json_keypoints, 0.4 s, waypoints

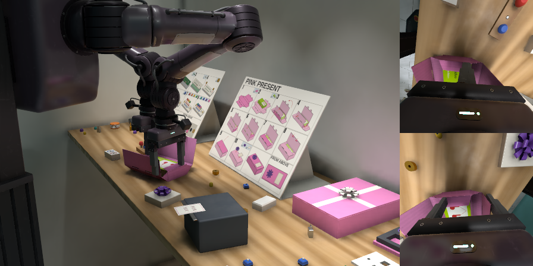R 348 -139 824, 1 0 -100, -99 12 -1, 94. L 421 2 826, -8 1 -100, 99 -11 -8, 0. Base. Camera -580 -913 1265, 78 56 -27, 57 -82 -2
{"right": {"points": [346.3, -138.5, 944.2, 404.8, -145.8, 825.1, 291.3, -131.6, 823.4]}, "left": {"points": [430.7, 1.3, 945.1, 430.5, 1.3, 824.7, 410.7, 3.5, 826.4]}, "base": [0.0, 0.0, 0.000]}

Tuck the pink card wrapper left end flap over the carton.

{"right": {"points": [359.3, -141.7, 939.5, 402.3, -145.8, 817.5, 305.5, -135.1, 821.9]}, "left": {"points": [431.1, 0.9, 940.8, 430.5, 0.5, 820.4, 410.7, 2.7, 822.1]}, "base": [0.0, 0.0, 0.001]}
